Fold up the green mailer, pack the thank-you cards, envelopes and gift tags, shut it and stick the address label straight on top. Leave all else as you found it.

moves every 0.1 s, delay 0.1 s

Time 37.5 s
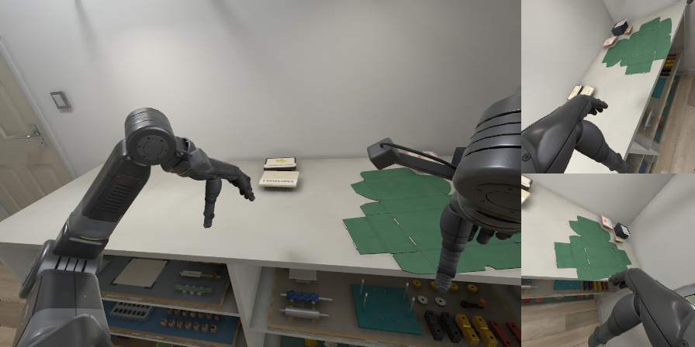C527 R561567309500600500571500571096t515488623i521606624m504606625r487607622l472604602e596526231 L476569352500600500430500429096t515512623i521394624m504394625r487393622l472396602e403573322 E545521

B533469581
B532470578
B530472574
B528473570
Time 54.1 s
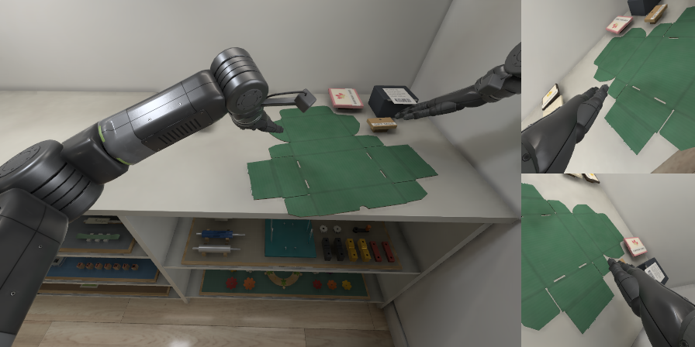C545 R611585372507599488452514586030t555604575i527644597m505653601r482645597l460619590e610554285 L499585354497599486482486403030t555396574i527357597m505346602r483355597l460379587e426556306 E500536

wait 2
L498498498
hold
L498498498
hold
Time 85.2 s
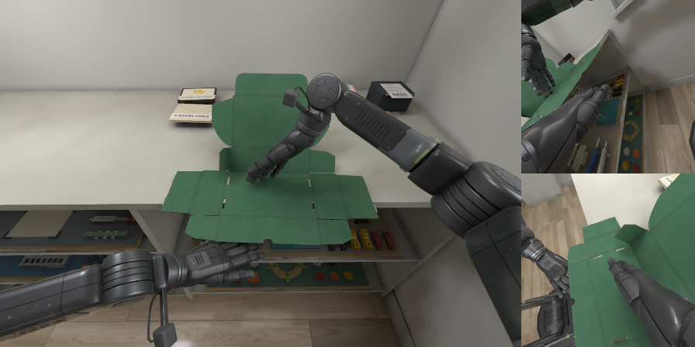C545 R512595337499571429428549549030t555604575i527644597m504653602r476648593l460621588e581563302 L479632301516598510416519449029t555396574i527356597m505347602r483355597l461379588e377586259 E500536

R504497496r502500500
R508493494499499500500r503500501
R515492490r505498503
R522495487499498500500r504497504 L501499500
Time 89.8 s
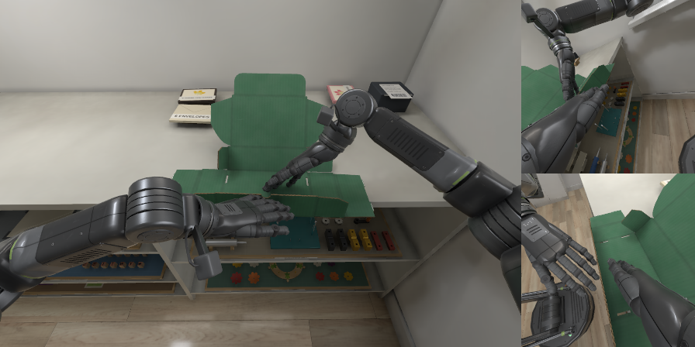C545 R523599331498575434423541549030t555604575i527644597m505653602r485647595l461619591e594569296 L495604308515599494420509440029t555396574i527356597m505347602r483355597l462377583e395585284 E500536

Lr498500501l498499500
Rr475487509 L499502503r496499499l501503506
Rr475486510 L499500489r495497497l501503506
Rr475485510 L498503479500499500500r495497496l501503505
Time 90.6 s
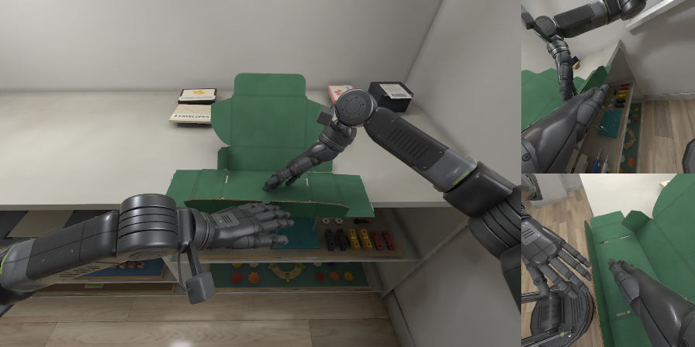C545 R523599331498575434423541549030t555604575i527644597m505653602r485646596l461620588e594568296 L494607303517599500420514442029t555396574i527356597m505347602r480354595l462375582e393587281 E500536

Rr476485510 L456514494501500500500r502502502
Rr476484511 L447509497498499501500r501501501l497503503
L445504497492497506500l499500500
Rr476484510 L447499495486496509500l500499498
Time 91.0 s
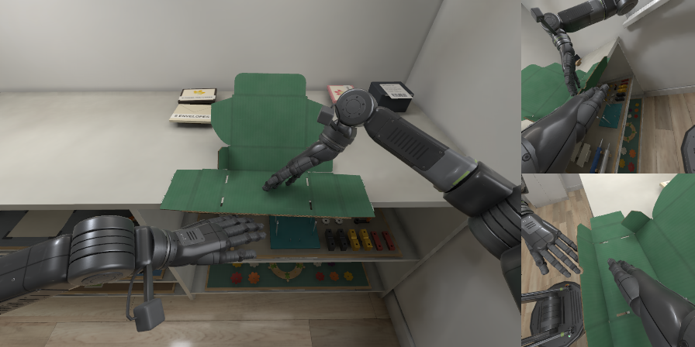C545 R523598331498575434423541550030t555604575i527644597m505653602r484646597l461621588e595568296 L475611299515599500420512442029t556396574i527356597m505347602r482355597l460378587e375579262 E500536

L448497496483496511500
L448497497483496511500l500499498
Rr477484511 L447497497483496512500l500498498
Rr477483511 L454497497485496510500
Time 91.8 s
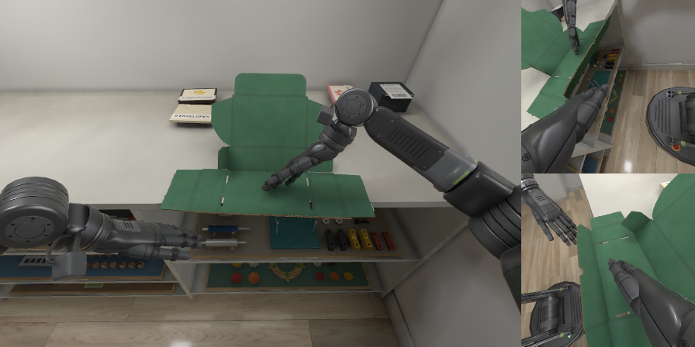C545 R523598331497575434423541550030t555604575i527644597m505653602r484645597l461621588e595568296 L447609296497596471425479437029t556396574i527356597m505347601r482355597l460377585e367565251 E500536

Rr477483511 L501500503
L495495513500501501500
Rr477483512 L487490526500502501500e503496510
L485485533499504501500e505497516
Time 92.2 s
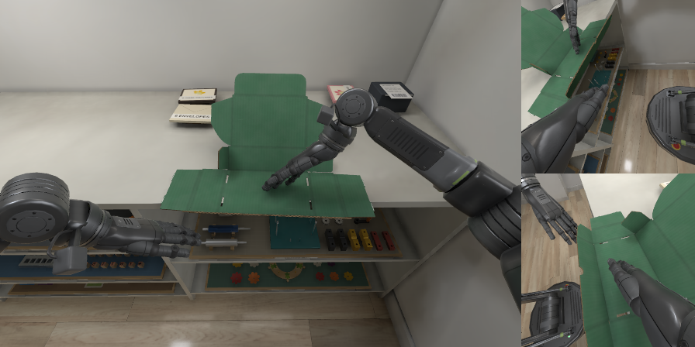C545 R523598331498575434423541550030t555604575i527644597m505653602r483645597l461621588e595568296 L446608298496596471425478438029t556396574i527356597m505347601r482355597l460377585e367565252 E500536

L488482534499505501500e507500520
Rr477484510 L494481532499506501500
L498480531499507502500
L503480532499509503500m500501501
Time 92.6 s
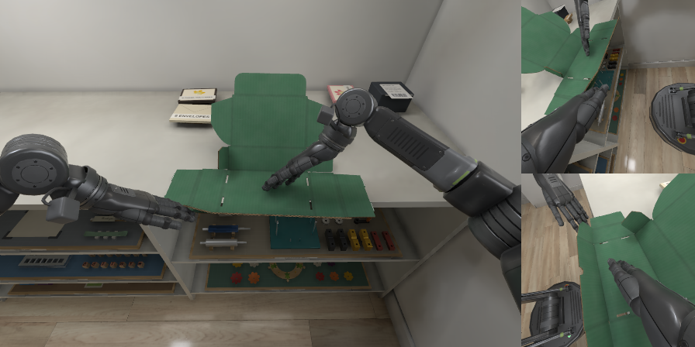C545 R523598331498575434423541550030t555604575i527644597m505653602r484645597l461621588e595568296 L442602310493595470421477443029t556396574i527356597m505347602r482355597l460377585e369565259 E500536

Rr477483511 L507481532499510503500
L513482531499512504500m499499500
L517484530499514504500
L522488527499516505500m499498498
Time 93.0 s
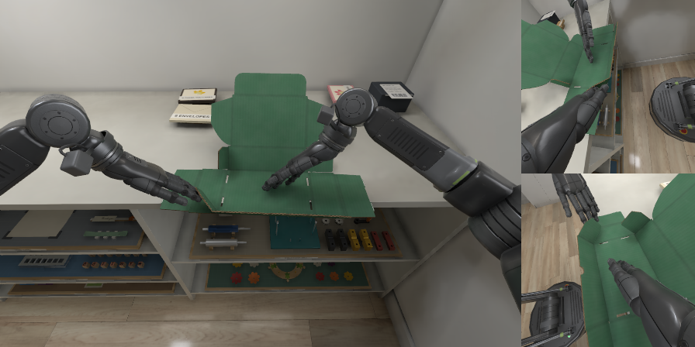C545 R523598331498575434423541550030t555604575i527644597m505653602r484645597l461621588e595568296 L444594322484594470415472456029t556396574i527356597m505348604r482355597l460377585e378566273 E500536

L524491524499516505500m499500500
Rr477483511 L525494520499518505500m500499498
L524497517499519505500m500500499
L524500513499520504500
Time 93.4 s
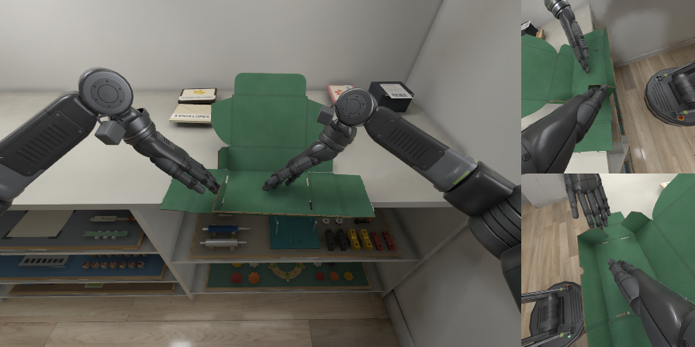C545 R523598331498575434423540549030t555604575i527644597m505653602r484645597l461621588e595568296 L452591330472592474409466476029t556396574i527357598m504347603r482355597l460377585e390564288 E500536

L523502510500520504500i500499498
L522506505499520503500
Rr477483511 L520509500497519502500i500499498e520495513
L511506499498510501500i500499499e508492506
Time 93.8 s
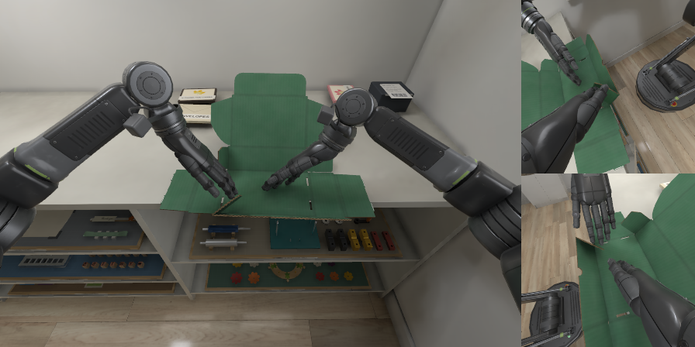C545 R523598331497575434423540549030t555604575i527644597m505653602r484645597l461621588e595568296 L460592334462591481408461502029t556396574i526357597m504347602r482355597l460377585e402563296 E500536

L500499501500499500500i501500500e496490499
L488494501502489499500e484493491
L482492500502484498500
L481482497502483497500i500500501
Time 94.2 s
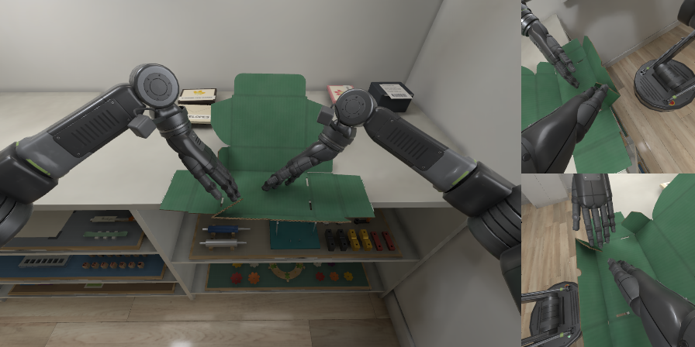C545 R523599331497575434423540549030t555604575i527644597m505653602r484645597l461621588e594568296 L459592333463591480408462497029t556396574i527357597m504347602r482355597l460377585e400560296 E500536

L484470496501485497500i500499500
L487461495501488497500
L487461494501490497500
L482479488504490494500i500499499
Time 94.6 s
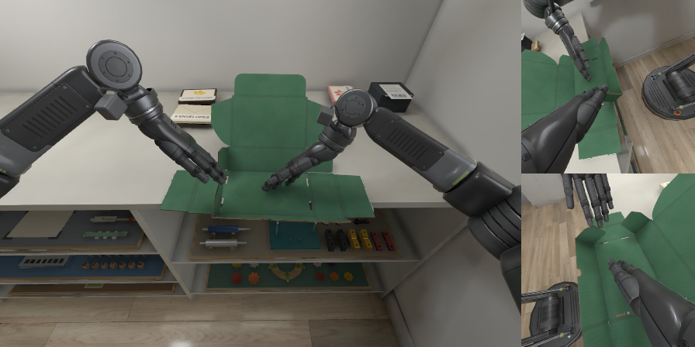C545 R523599331497575434423540549030t555604575i527644597m505653602r484645597l461621588e595569296 L453579331471593476408466480030t556396574i527356596m504347602r482355597l460377585e394556292 E500536

L475504482507489490500
L470523477509487488500
L469528476509487487500
L470527476509487487500
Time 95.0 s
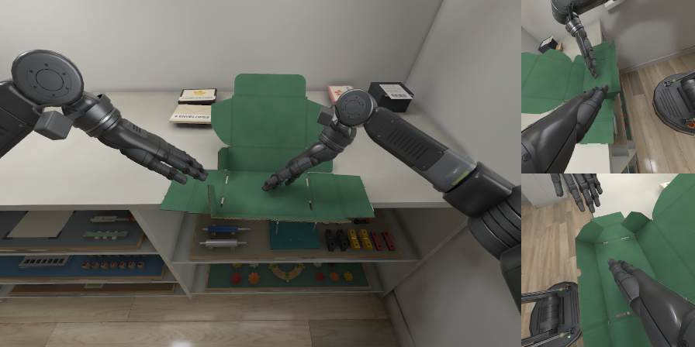C545 R523599331497575434423540549030t555604575i527644597m505653602r484645598l461621588e595569296 L445583325486597482409480464030t556396574i527355595m504347602r482355597l460377585e382559280 E500536

L470527477509488487500
L470528477509487487500
L471527477509488487500
L480519484507491491500
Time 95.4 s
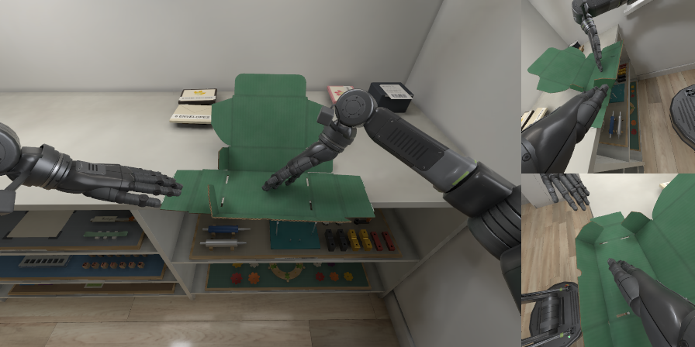C545 R523599331497575434423540550030t555604575i527644597m505653602r483645598l461621588e595569296 L433595315508600495415504447030t556396574i527355595m504347602r482355597l460377585e364558245 E500536

L490509493
hold
Rr479483511 L501500503
hold
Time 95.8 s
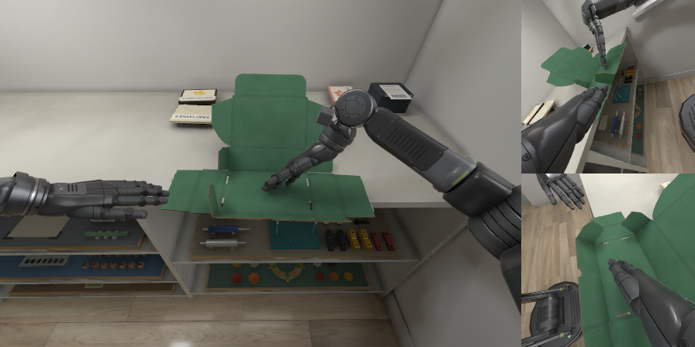C545 R523599331498575434423540549030t555604575i527644597m505653602r483645597l461621588e595569296 L430597313512599499418509444030t556396574i527355595m504347602r482355597l460377585e362554238 E500536

hold
hold
L502500502
Rr478483512
L502500502
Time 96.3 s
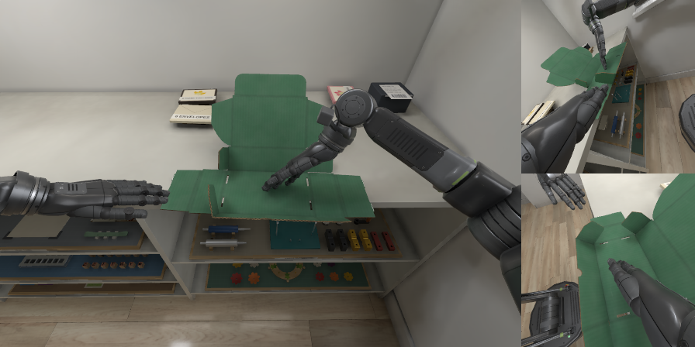C545 R523599331498576435423540549030t555604575i527644597m505653602r482645597l461621588e595569296 L430597313512599498418509444030t556396574i527355595m504347602r482355597l460377585e363554238 E500536

hold
hold
Rr478484511 L501516495503493500500
Rr478484510 L502531488506486500500
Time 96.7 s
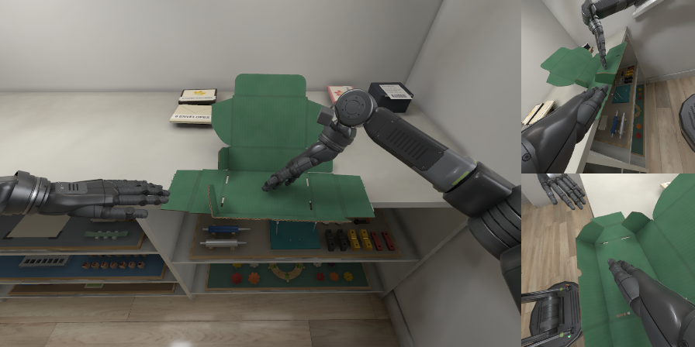C545 R523599331498576434423540549030t555604575i527644597m505653602r483645597l461621588e595569296 L430597313512599499418509444030t556396574i527355595m504347602r482355597l460377585e363554238 E500536

L502541481508481499500
L502539482508482499500
Rr479483511 L503540488508488497500
L503541497507494496500
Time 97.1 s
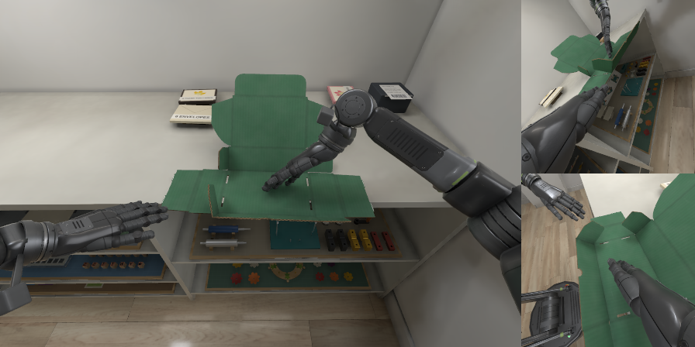C545 R523599331498575434423540549030t555604575i527644597m505653602r482645597l461621588e595569296 L431612307512599511433516427030t556396574i527355595m504347602r482355597l460377585e362547228 E500536

L503537506506498495500
L502531513505500496500
L502518521
Rr479483512 L501504527
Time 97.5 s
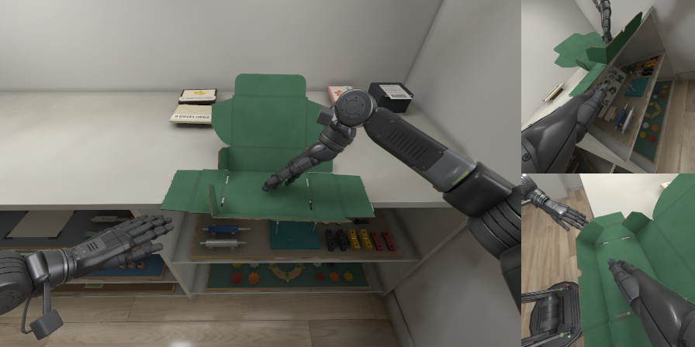C545 R523599331498576435423540549030t555604575i527644597m505653602r482645597l461621588e595569296 L432626310518597519436526427030t556396574i527355595m504347602r482355597l460377585e362552232 E500536

L499486524500503501500
L497475515500506501500
L498467510500510500500
L501465512500513500500m500500501
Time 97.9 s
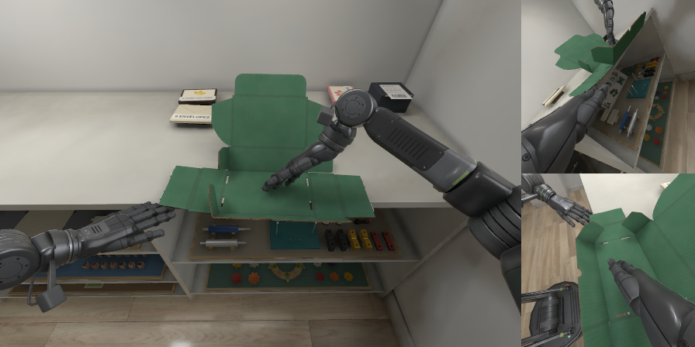C545 R523599331498576435423540549030t555604575i527644597m505653602r482645597l461621588e595569296 L431620316518597519433526431030t556396574i527355595m505348602r483355598l460377585e362554234 E500536

L506464515499516501500
Rr479482512 L510464516498517502500m498498498
L514464516497517504500m498498498
L517465514496515506500
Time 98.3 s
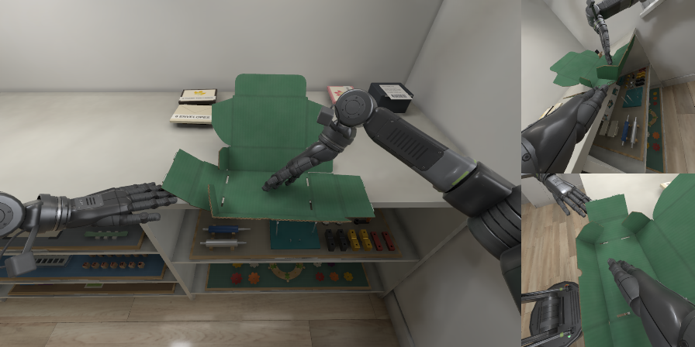C545 R523599331498576435423540549030t555604575i527644597m505653602r482645597l461621588e595569296 L433606321520597514419524446029t556396574i527355595m504349605r482355598l460377585e363556238 E500536

L522466512495514508500m500498497e510514541
L525469511496513508500m500497495
L527473510496513508500m500496494
L528477509496512509500m501496496
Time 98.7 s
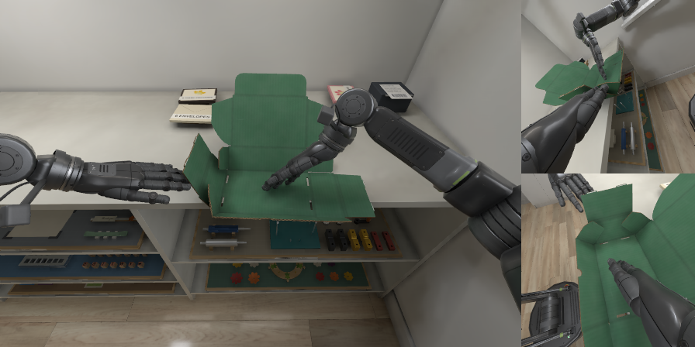C545 R523598331497576435423540549030t555604575i527644597m505653602r483645598l461621588e595568296 L441594324512599505409513461029t556396574i527355595m503349603r482355598l460377585e366561252 E500536

L526483504496510509500m501498499
L522489497497508508500m501498498
Rr478483511 L513492486498505505500
L506493475m502498497
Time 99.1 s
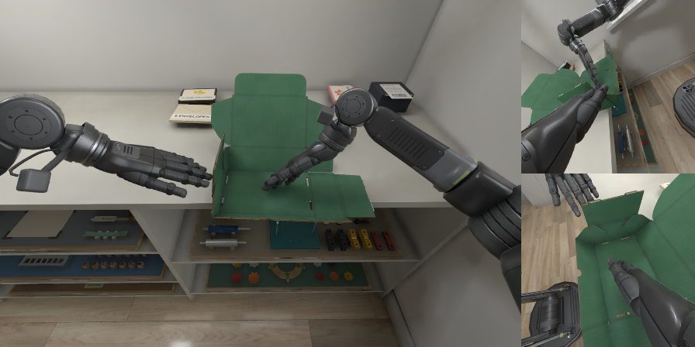C545 R523598331498576435423540549030t555604575i527644597m505653602r483644598l461621588e595568296 L449588324501600500404501473030t556396574i527355595m503346601r482355598l460377585e373563267 E500536

L500492469m502499498
Rr478483510 L499492469m501500500
L500495479m500502502
L501498491l501500500
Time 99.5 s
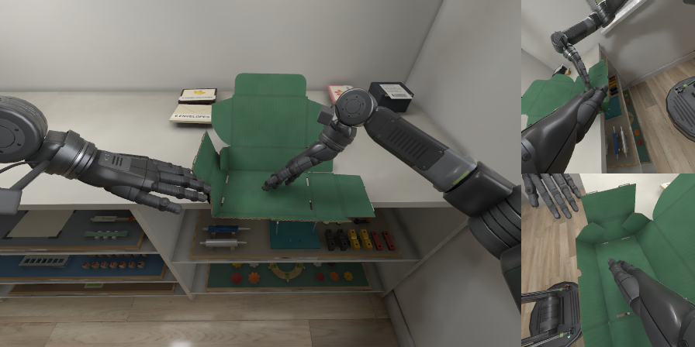C545 R523598331498576435423540549030t555604575i527644597m505653602r482645597l461621588e595568296 L449585313500600500403500474031t556396574i527355595m505345600r482355598l460377585e371561263 E500536

Rr479482512 Ll500499498
hold
Ll499499498
L501500501t502501501i500503503m500500501
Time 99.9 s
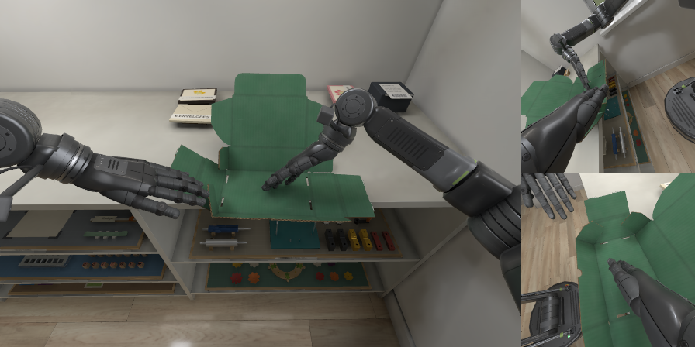C545 R523598331498576435423540549030t555604575i527644597m505653602r483645597l461621588e595568296 L449585312500600500403500474030t556396574i527355595m505347601r482355598l460378586e370560261 E500536

Lt517516510i499510511m500505506r500506506l500499499
Rr479482513 Lt522544528i498521519m501520516r502539522l502518513
Lt503573543i498528522m501530520r505586510l510558514
Rr479482512 Lt461588541i498527517m501538516r507593466l517578486
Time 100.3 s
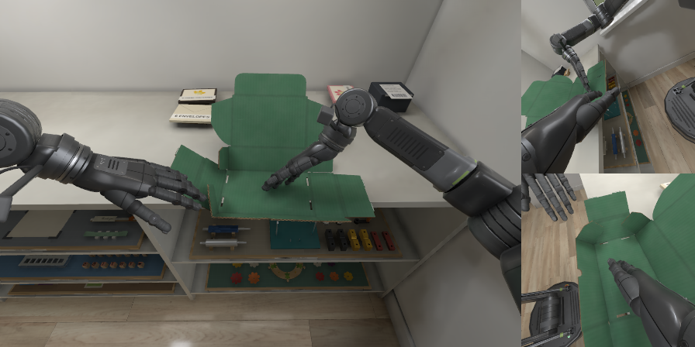C545 R523598331498576435423540549030t555604575i527644597m505653602r483645598l461621588e595568296 L449585312500600500403500474051t576437602i525376615m506366617r484402620l464403603e370560261 E500536

Lt442574522m501527508r506558448l514558459
Lt457539506i499509504m500515502r503517461l512522461
Lt481520497l505502485
Rr479483511 Lt490508497r500500496l502500495
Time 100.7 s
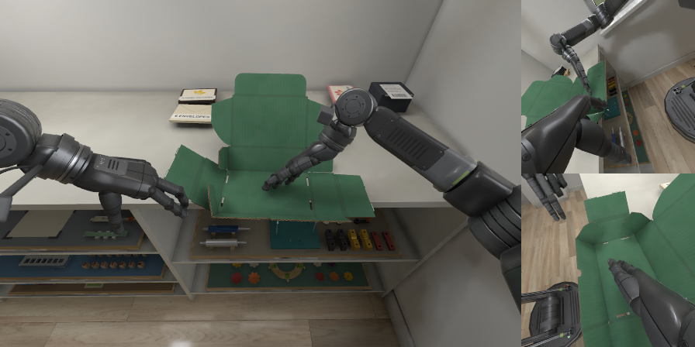C545 R523598331497576435423540549030t555604575i527644597m505653602r483644598l461621588e595568296 L449585312500600500403500474096t523506625i524393624m506393625r490460569l478461563e370560261 E500536

Rl500499500 L505499503500497500500l500499497
L514499507501489501500
L523499510501482501500t499501500l500500499
Rl499504495 L527499512502479501500
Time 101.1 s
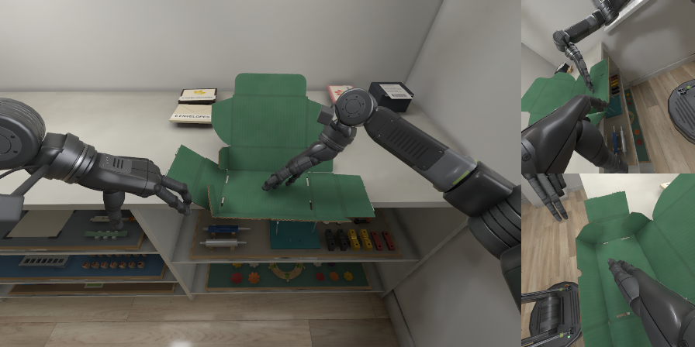C545 R523598331498576435423540549030t555604575i527644597m505653602r482645598l461618591e595568296 L452584313500600501406500466096t515512623i524394624m506394625r490460566l478461560e370560262 E500536

L527498512502479501500e510497521
L526498511502479500500
Rr478483511 L527498511501478500500
L527499512501478500500
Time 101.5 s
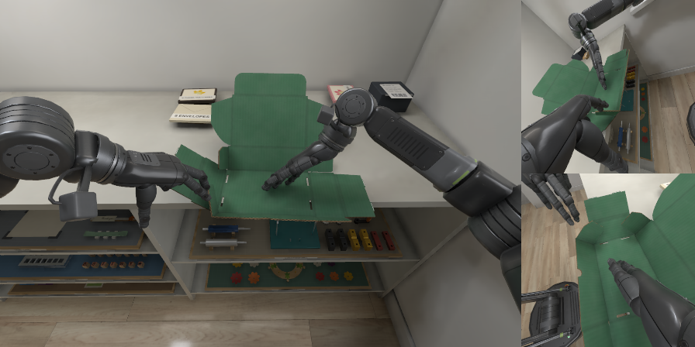C545 R523598331498576435423540549030t555604575i527644597m505653602r483645598l461620589e595568296 L462584317499600503419500441096t515512623i524394624m506394625r490460566l479461560e374559270 E500536

L527499512501478501500
L526499512501479501500
L526498511501479501500
L526498512502479501500
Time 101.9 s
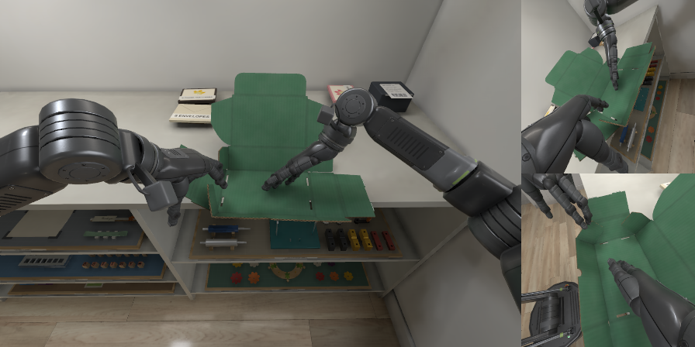C545 R523598331498576435423540549030t555604575i527644597m505653602r483645598l461620588e595568296 L471583321497600503439501421096t515512623i524394624m506394625r490460566l479461560e383559282 E500536

L526500512502479501500
L526503512502480501500
L524512513501484500500
Rr478484511 L522528516500491500500
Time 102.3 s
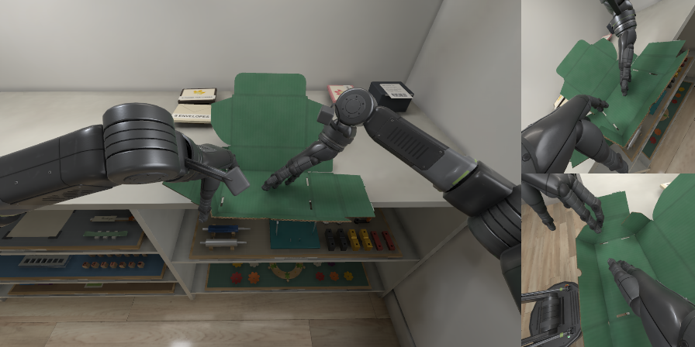C545 R523598331498576435423540549030t555604575i527644597m505653602r483645598l461620588e595568296 L481584325495600505463502407096t515512623i524394624m506394625r490460566l479461560e397558294 E500536

L518540516
L512541512
L506533508499500501500e504514499
Rr478484511 L503522508496500502500
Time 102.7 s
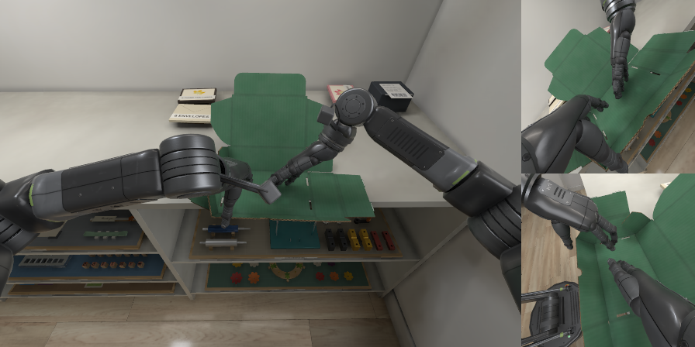C545 R523598331498575434423540549030t555604575i527644597m505653602r483645597l461620588e594568296 L487597330494600504467502405096t515512623i524394624m506394625r490460566l479461560e404565298 E500536

Rr478484510 L501511512491500503500
Rr478483511 L502501517487500504500
L501497522484500505500
L501497524483500505500t499494502
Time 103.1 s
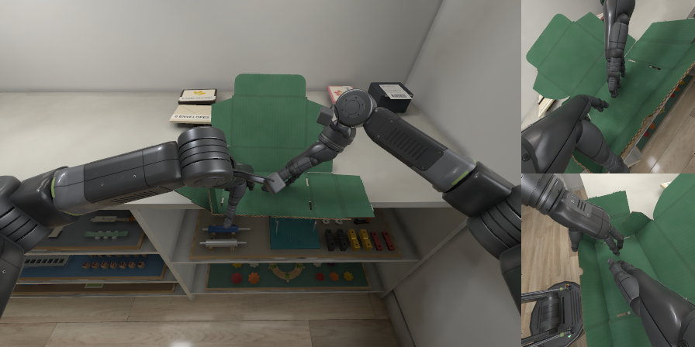C545 R523599331498575434423540549030t555604575i527644597m505653602r482646597l461620588e594569296 L488601334489599491468488406096t516518621i524394624m506394625r490460566l479461560e408566300 E500536

L501500523482500506500t499492502
L501503522481500506500t499491503
L501505517482501506500
L501506510483500505500t500493502
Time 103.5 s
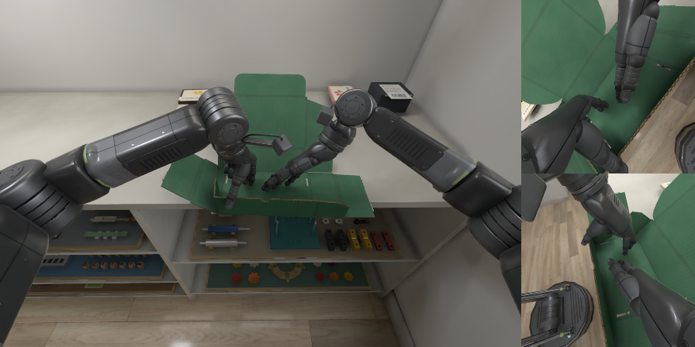C545 R523599331498575434423540549030t555604575i527644597m505653602r483645597l461620588e594569296 L488601341482593467470463412096t515514622i524394624m506394625r490460566l479461560e417562304 E500536

L500506504488500504500
L499507501492500503500t500491503m501499501
Rr479482512
Lt499491502
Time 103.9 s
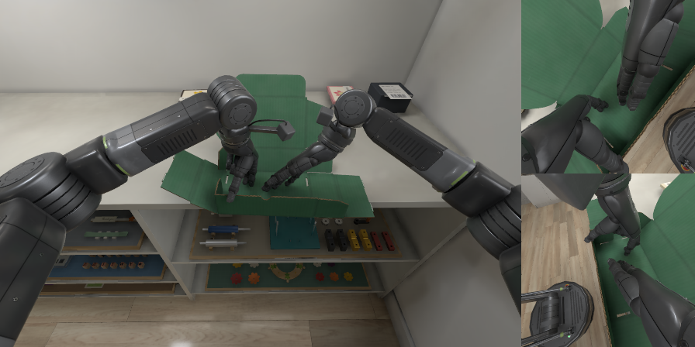C545 R523599331498575434423540549030t555604575i527644597m505653602r482646597l461620588e594569296 L488600343478588457471452417096t516514622i524394624m505394624r490460566l479461560e424561306 E500536

Lt499491503m501499502
R504514498 Lt498491503m502499502
R504508498 Lt498491503
R504500498r479481512 Lt498490503
R506488497e494486507 Lt498489503m501498501
